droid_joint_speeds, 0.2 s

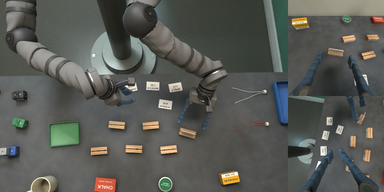R joints 68 7 -63 78 -137 107 -81, 551 113 155, -5 41 -91, 94 33 9, 20. L joints 99 -17 127 98 109 77 42, 642 375 70, 62 -17 -76, -26 -97 0, 90. Camera 754 169 1050, -22 0 -97, -1 100 0

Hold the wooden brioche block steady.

[0.00, 0.00, 0.00, 0.01, 0.00, 0.00, 0.00, 0.84, -0.22, 0.07, 0.06, -0.33, 0.20, -0.23, 0.12, 0.27]
